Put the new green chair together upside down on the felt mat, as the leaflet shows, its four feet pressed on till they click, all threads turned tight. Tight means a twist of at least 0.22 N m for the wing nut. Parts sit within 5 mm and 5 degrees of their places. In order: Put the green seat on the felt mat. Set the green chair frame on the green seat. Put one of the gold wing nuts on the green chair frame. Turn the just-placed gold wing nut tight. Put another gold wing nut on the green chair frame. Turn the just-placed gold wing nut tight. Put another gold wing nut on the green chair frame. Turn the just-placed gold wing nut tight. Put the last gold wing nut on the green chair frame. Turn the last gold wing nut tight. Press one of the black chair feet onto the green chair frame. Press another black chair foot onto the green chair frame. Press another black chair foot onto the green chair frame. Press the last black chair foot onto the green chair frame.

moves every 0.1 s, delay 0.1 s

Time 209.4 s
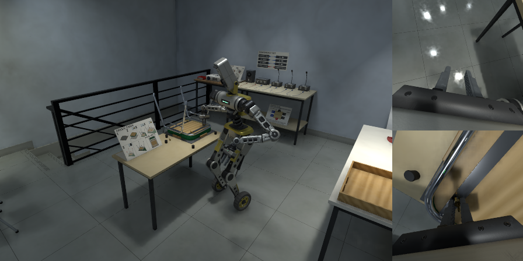C524 R523760873500600500402500481014e589699843 L555757662453585477456500590034e652696669

R500502500
hold
hold
R500500500500518500500e497511490
R500500500500536500500
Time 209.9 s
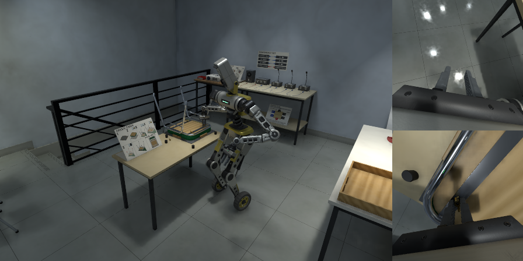C524 R523761873500600500402500481014e589699843 L555757662453585477456500590034e652696669

R500500500500542500500
R500500500500542501500e491518483
R500500500500541501500
R500500500500538500516e494508492
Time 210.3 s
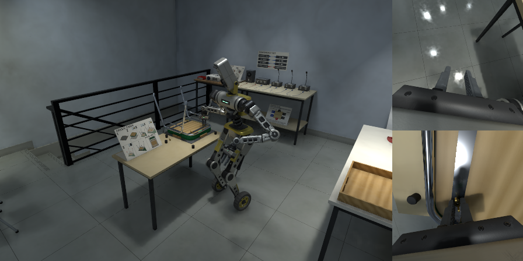C524 R523761873500600500408500539014e586707836 L555757662453585477456500590034e652696669

R499500500500524500500
hold
R500501499
R500500500
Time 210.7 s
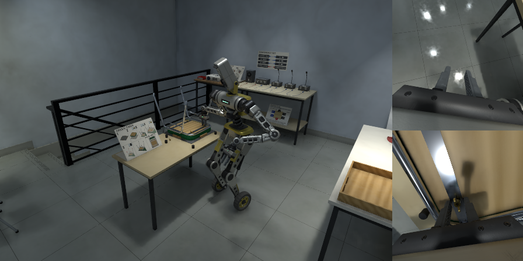C524 R523761873500600500429500570030e584710834 L555757662453585477456500590034e652696669

R498495502
R496492504
R493494499500498500500
R490498493500495500500
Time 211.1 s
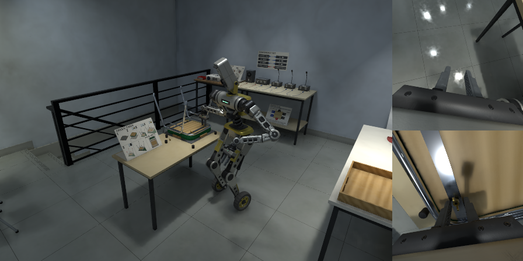C524 R522759873500600500428500570030e583709836 L555757662453585477456500590034e652696669

R487500495500494500500
R487500502500495500500
R489500507500495500500
R489500511500494501500
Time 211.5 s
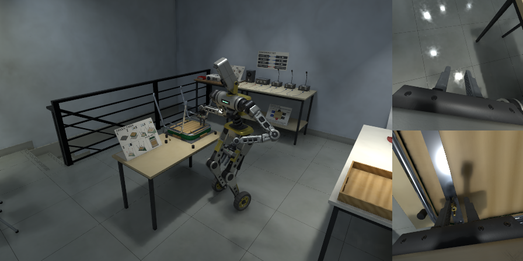C524 R518759872501600500423501564031e581709838 L555757662453585477456500590034e652696669

R497500514500495501500
R505500514500495500500
R509500513501494500500
R510500513501494500500
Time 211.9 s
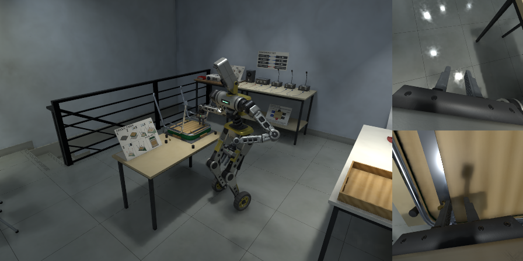C524 R516759876500600499418501558030e579708842 L555757662453585477456500590034e652696669

R513500506500495500500
R513500499500495500500
R512500493501495500500
R511500489500494499500e510499491
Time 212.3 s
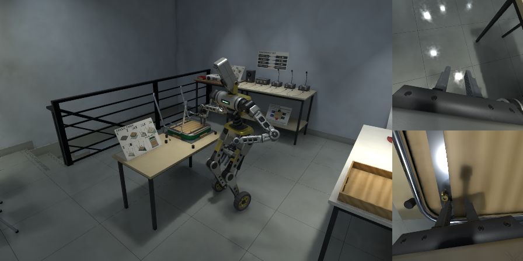C524 R520759879499600500414499551029e583705842 L555757662453585477456500590034e652696669

R506501486500494499500
R498501485500495499500
R494501483499495499500
R491500484499494500500
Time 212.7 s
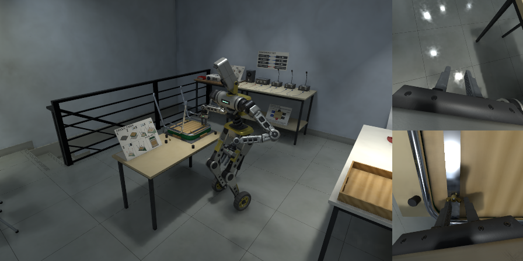C524 R523759875500600501410500544030e586705839 L555757662453585477456500590034e652696669

R488500490499494500500
R486500497500495500500
R486500503500495501500
R487499508500495501500
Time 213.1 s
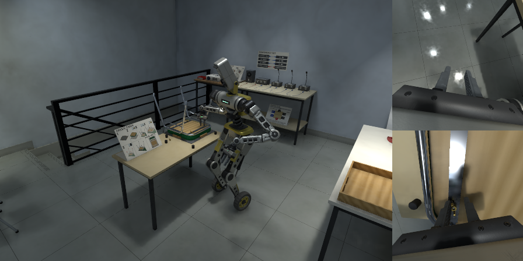C524 R518759870501600500407501536031e584705841 L555757662453585477456500590034e652696669

R492500512500495501500
R499500514500494501500e497498506
R504500515501495500500e500497504
R506500516501495500500e502495505
